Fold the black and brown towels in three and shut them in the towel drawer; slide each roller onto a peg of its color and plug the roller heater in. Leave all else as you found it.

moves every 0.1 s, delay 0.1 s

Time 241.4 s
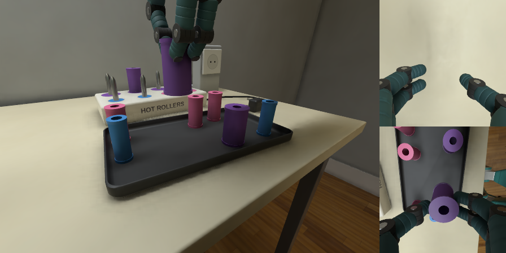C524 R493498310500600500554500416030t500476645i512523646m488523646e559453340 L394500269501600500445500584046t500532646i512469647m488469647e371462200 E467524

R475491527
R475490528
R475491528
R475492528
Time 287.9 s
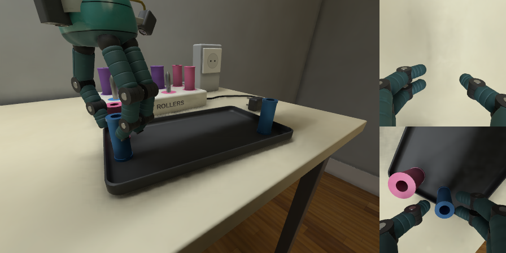C524 R476522302499600500587500451030t500476645i512523647m488523647e540468342 L394499269501600501445500584046t500532646i512469647m488469647e371461201 E467524

Rt500505500i500494500m500495500
Rt500505500i500494500m500495500
Rt500505500i500494500m500495500
Rt500505500i500494499m500495500
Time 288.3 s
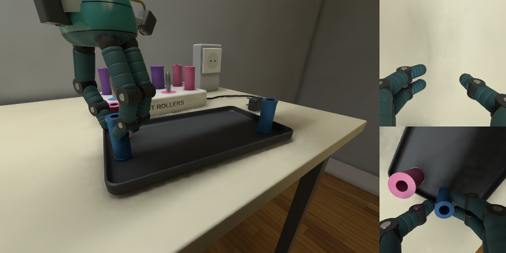C524 R476522302499600500587500451019t500481646i512517647m488518647e540468342 L394499269501600501445500584046t500532646i512469647m488469647e371461201 E467524

Rt500499500i500499499m500495500
Rt500502499i500497499m500499499
Rt500506497i500495498m500497498
Rt500508498m500498499
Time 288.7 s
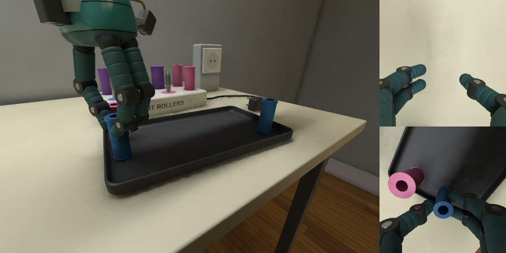C524 R476522302499600500587500451017t500481645i512516647m488516646e540468342 L394499269501600500445500584046t500532646i512469647m488469647e371461201 E467524

Rt500507498
Rm500497499
Rt500505498i500495498
hold
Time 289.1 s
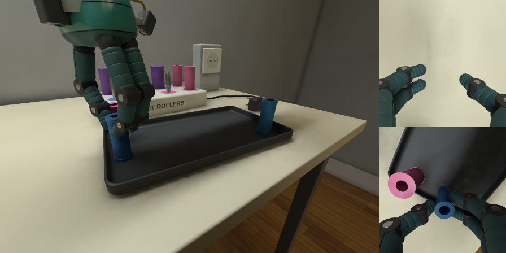C524 R476522302499600500587500451016t500483645i512516647m488516646e540468342 L394499269501600501445500584046t500532646i512469647m488469647e371461201 E467524

Ri500494498m500496499
R500493500t500506498
R500485500
R500475500
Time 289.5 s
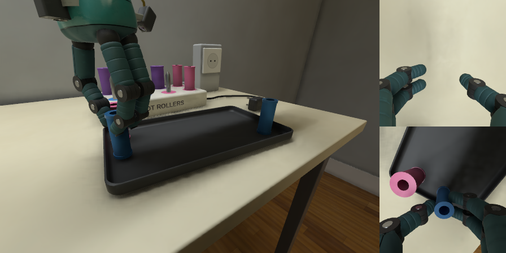C524 R476519302499600500587500451016t500483645i512516647m488516646e540466342 L394499269501600500445500584046t500532646i512469647m488469647e371461201 E467524

R499467500500500499500
R499464502
R498465504e499478498
R495471512500503500500m500495498e501481498
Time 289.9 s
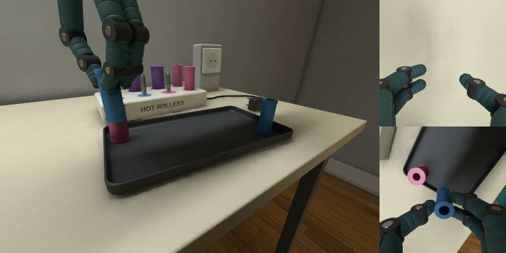C524 R475504303500600500587500451016t500483645i512516647m488516646e539458341 L394499269501600500445500584046t500532646i512469647m488469647e371461201 E467524

R491477521500507500500t500507497
R488483527500509499500
R486486531500510499500
R486487531500510500500t500507498e497490498
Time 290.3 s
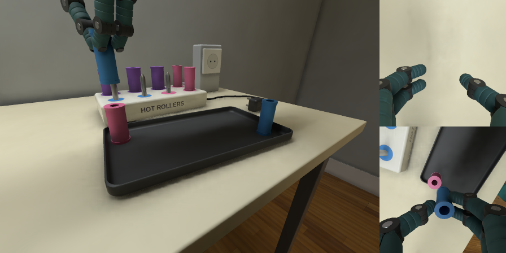C524 R470496314501600499581499441016t500483645i512516647m488516646e538454340 L394500269501600500445500584046t500532646i512469647m488469647e371462200 E467524

R487489531501510500500e499483497
R486492532501507501500e497487497
R485495533
R485500533500500500500
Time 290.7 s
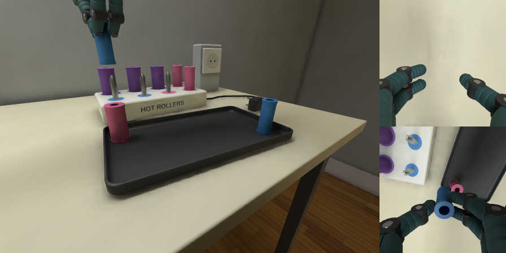C524 R465492326500600499574499433016t500483645i512516647m488516646e537449339 L394499269501600501445500584046t500532646i512469647m488469647e371461201 E467524

R486501533
R486502532
R487504530
R491510521
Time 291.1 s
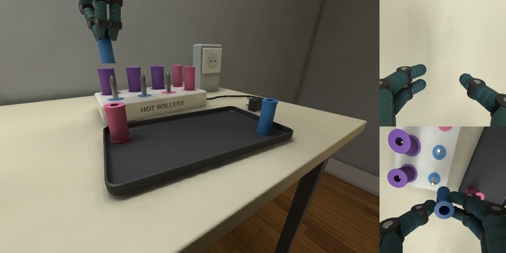C524 R458493342501600499574499433016t500483645i512516647m488516646e530451338 L394500269501600500445500584046t500532646i512469647m488469647e371461201 E467524

R496514509
R499510502
R500503500
hold
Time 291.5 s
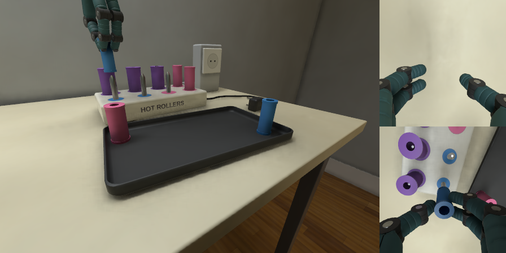C524 R457497345501600500574499433016t500483645i512516647m488516646e530453338 L394500269501600501445500584046t500532646i512469647m488469647e371461201 E467524

R500500500
hold
R500501500
R501502500
R501504500501500501500
R501505500
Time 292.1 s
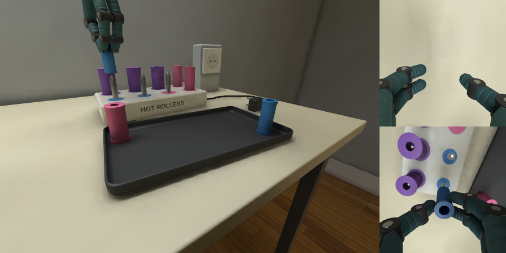C524 R457498345500600500574500433016t500483645i512516647m488516646e531454339 L394500269501600501445500584046t500532646i512469647m488469647e371461201 E467524

R501505500500501500500e503498500
R500505500e501500500
R500505500e500501500
R500507500
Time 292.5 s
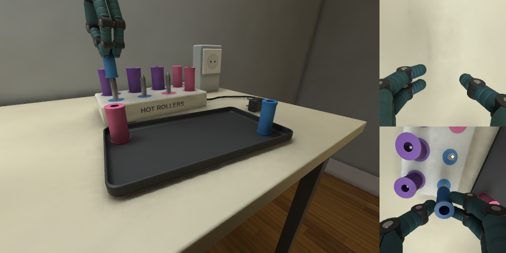C524 R458501345500600500574500432016t500483645i512516647m488516646e531455339 L394500269501600500445500584046t500532646i512469647m488469647e371462200 E467524

R499504500
R500507499
R500505500
R500505500
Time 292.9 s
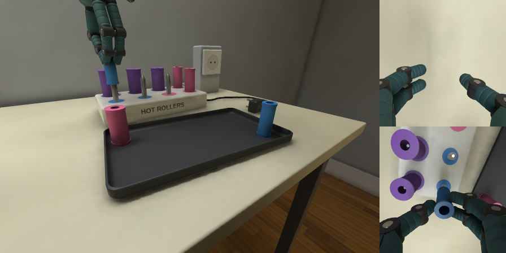C524 R457503344500600500574500433016t500483645i512516647m488516646e531456339 L394501269501600500445500584046t500532646i512469647m488469647e371462200 E467524

R500505500
R500506500
R500506500
R500505500
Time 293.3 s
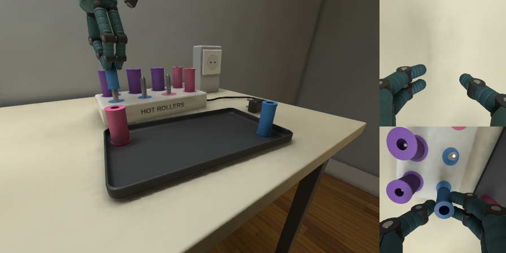C524 R457506345500600500574500432016t500483645i512516647m488516646e531458339 L394501269501600500445500584046t500532646i512469647m488469647e371462200 E467524

R500505500
R500505500
R500505500
R500506500
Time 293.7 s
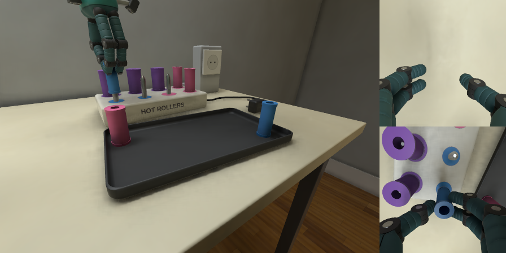C524 R457508345500600500574500432016t500483645i512516647m488516646e532459339 L394501269501600501445500584046t500532646i512469647m488469647e371462200 E467524

R500506500
R500505500
R500505500
R500505500
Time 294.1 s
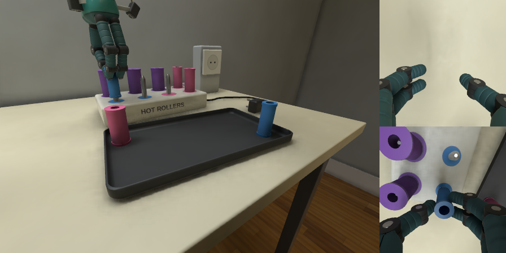C524 R457511345500600500574500432016t500483645i512516647m488516646e532460339 L394501269501600501445500584046t500532646i512469647m488469647e371462200 E467524

R500505500
R500505500
R500505500
R500504500
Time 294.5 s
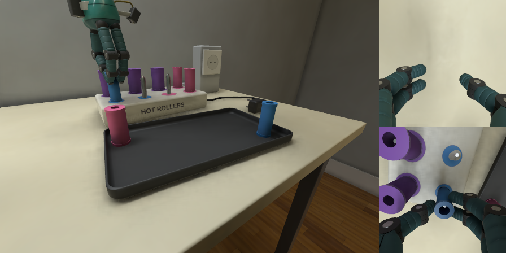C524 R457513345500600500574500432016t500483645i512516647m488516646e532461339 L394501269501600501445500584046t500532646i512469647m488469647e371462200 E467524

hold
R500500500
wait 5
Rt500506498i500495499m500496499
Rt500502500i500498500m500499500
Rt500499500i500501500m500501500
Rt500498500i500502500m500502500
Rt500497500i500504500m500503500
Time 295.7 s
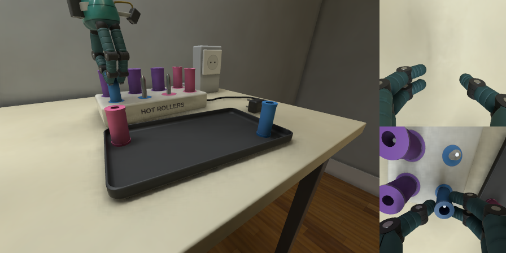C524 R457513345500600500574500432018t500482646i512517647m488517646e532461339 L394501269501600501445500584046t500532646i512469647m488469647e371462200 E467524

Rt500496500i500504500m500504500
Rt500495500i500505500m500505500
hold
Rm500503500
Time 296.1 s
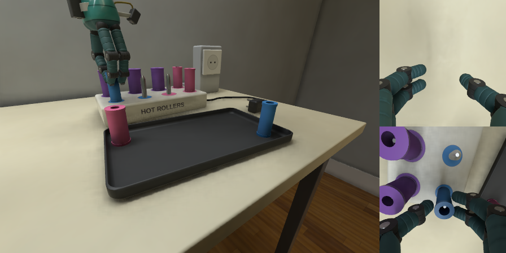C524 R457513345500600500574500432027t500477646i512522647m488521646e532461339 L394501269501600500445500584046t500532646i512469647m488469647e371462200 E467524

hold
R500499500
R500492500
R501483500t500499500i500501500
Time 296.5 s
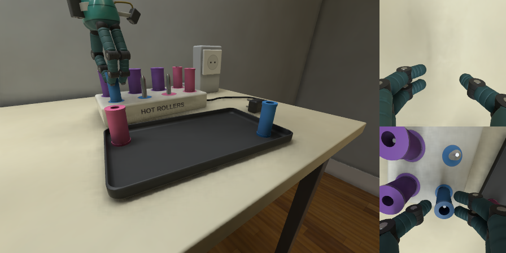C524 R457511345500600500574500432030t500476646i512523647m488523646e532461339 L394501269501600500445500584046t500532646i512469647m488469647e371462200 E467524

R502474495
R505471489500502500500t500498500i500502500m500502500
R509481478500506500500
R513494469500508500500t500497500i500502500m500503500
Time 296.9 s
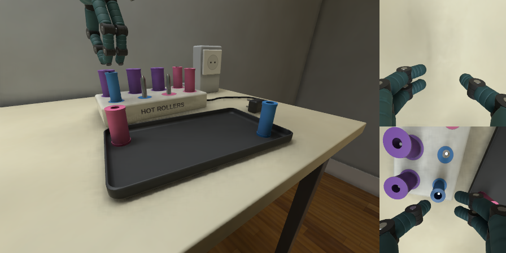C524 R460501339500600500571500430033t500474646i512525647m488524646e534456339 L394501269501600501445500584046t500532646i512469647m488469647e371462200 E467524

R515501466500509500500t500498500e513497502
R515503465500509500500t500497500i500503500m500503500e513498502
R515504464499510500500e509497501
R515507466499509499500m500502500
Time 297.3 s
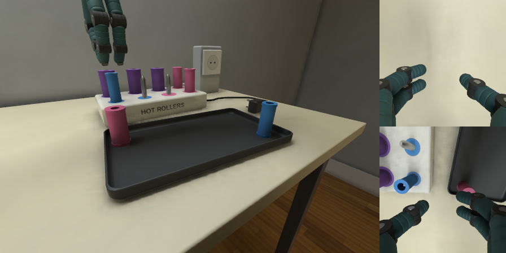C524 R466502324499600501560501420039t500471646i512527647m488527646e539455340 L394501269501600500445500584046t500532646i512469647m488469647e371462200 E467524

R511515474499507500500
R507526482499504500500
R504526492
R501520498500501500500
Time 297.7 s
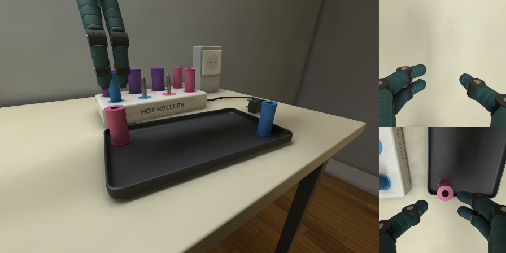C524 R470511316500600500555500416040t500471646i512528647m488528646e540459341 L394501269501600500445500584046t500532646i512469647m488469647e371462200 E467524

R500512500
R500504500500500500500
hold
hold
R500504500
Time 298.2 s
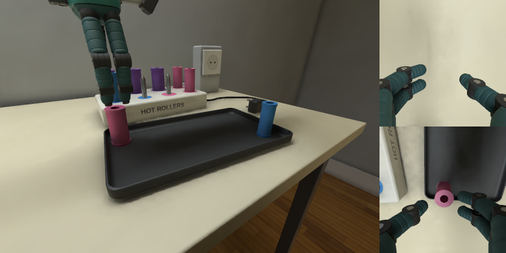C524 R470514316500600500554500416040t500471646i512528647m488528646e541461341 L394501269501600501445500584046t500532646i512469647m488469647e371462200 E467524

R500509500
R500515500
R500517500
R500515499
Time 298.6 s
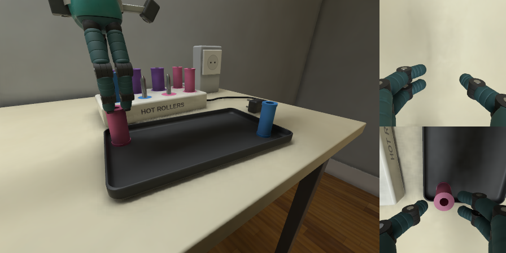C524 R470519316500600500554500416040t500471646i512528647m488528646e540464341 L394501269501600501445500584046t500532646i512469647m488469647e371462200 E467524

R500511499500500499500
R500506500
hold
hold
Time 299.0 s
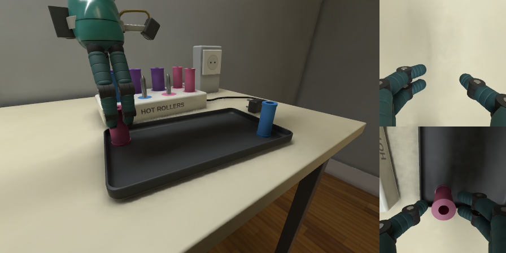C524 R470523315501600500554500416040t500471646i512528647m488528646e540466341 L394501269501600500445500584046t500532646i512469647m488469647e371462200 E467524

hold
Rt500505500i500494500m500495500
hold
Rt500505500i500494500m500495500
Rt500505500i500494499m500495500
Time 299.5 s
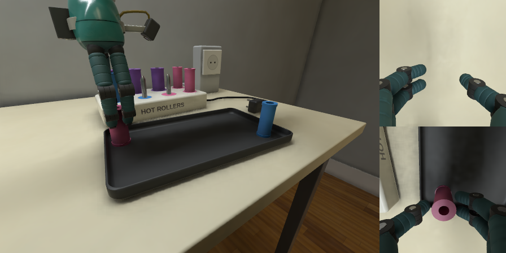C524 R470523315501600500554500416031t500475646i512523647m488524646e540466341 L394501269501600500445500584046t500532646i512469647m488469647e371462200 E467524

Rt500505500i500494500m500495500
Rt500505500i500494500m500495500
Rt500501500i500499500m500495500
Rt500502499i500498499m500499500
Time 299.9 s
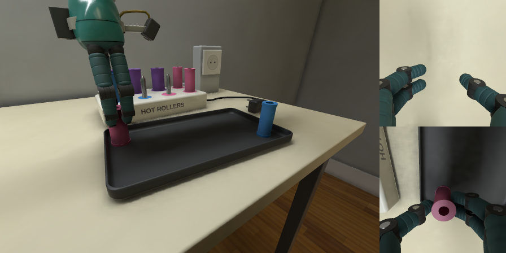C524 R470523315501600500554500416024t500478646i512519647m488520647e540466341 L394501269501600501445500584046t500532646i512469647m488469647e371462200 E467524

Rt500506498i500496498m500498499
Rt500508497i500494498m500496498
Rt500506498i500495499m500497499
Rm500496499
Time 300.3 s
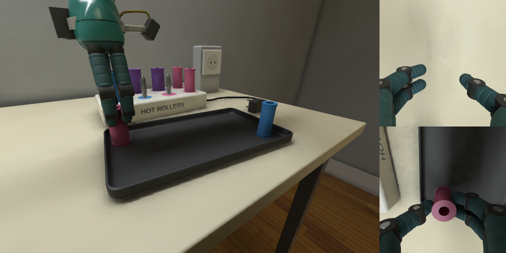C524 R470523316501600500554500416022t500480645i512518647m488520646e540466341 L394501269501600500445500584046t500532646i512469647m488469647e371462200 E467524

hold
Rt500506498i500495498
hold
R500496500
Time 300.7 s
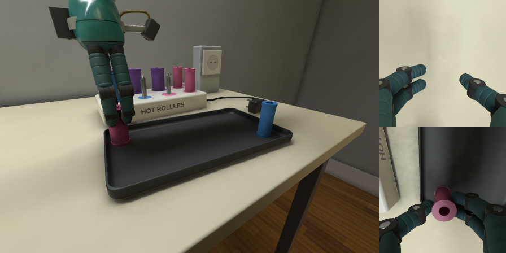C524 R470523315501600500554500416022t500480645i512518647m488520647e540466341 L394501269501600500445500584046t500532646i512469647m488469647e371462200 E467524

R500488500
R500477500500500501500i500494498
R499468500m500495498
R500463501t500507498e500477498
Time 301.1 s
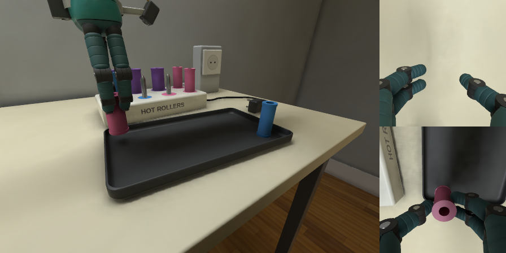C524 R470514315500600500554500416022t500480645i512518647m488520646e540461341 L394501269501600500445500584046t500532646i512469647m488469647e371462200 E467524

R500462503
R502468506500504500500
R504479510500511500500
R505486514500516500500
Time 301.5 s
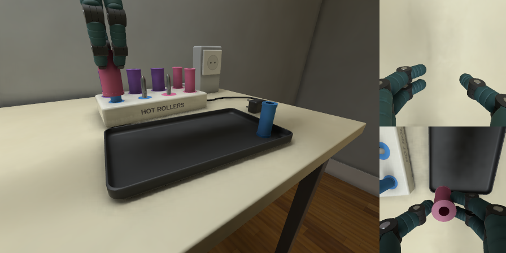C524 R471501318500600500548500412022t500480645i512518646m488519646e542454340 L394501269501600501445500584046t500532646i512469647m488469647e371462200 E467524

R504489515500517500500
R505491516500517500500
R506491517500516500500
R506491517500516500500
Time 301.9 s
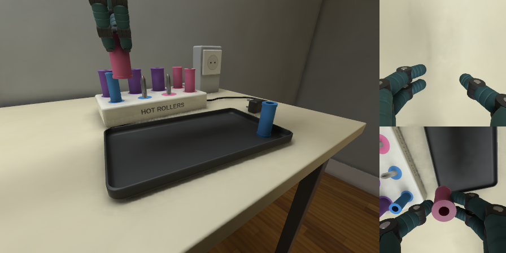C524 R473496325500600500524500403022t500480645i512518646m488519646e546452340 L394501269501600500445500584046t500532646i512469647m488469647e371462200 E467524

R505492517500517500500
R506494521500513499500
R509495528501507499500
R512497534501503500500e514497500
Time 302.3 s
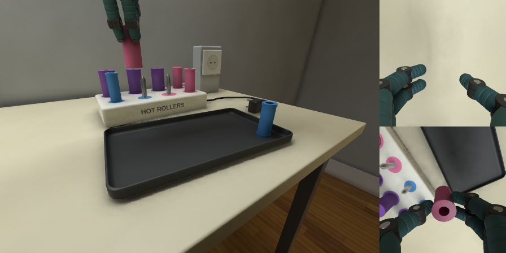C524 R476493335500600500506500400022t500480645i512518646m488519646e549451340 L394501269501600501445500584046t500532646i512469647m488469647e371462200 E467524

R512499536
R512500537
R512500536
R512501536
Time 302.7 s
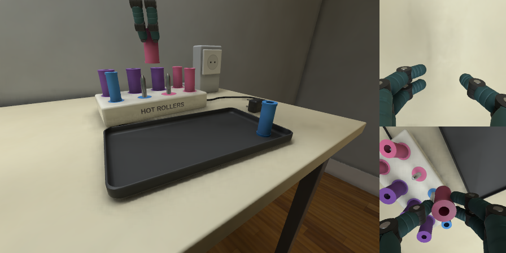C524 R481493349500600500505500400022t500480645i512518646m488519646e553450340 L394500269501600501445500584046t500532646i512469647m488469647e371462200 E467524

R512503536
R510507529500500500500
R505513516
R502513505
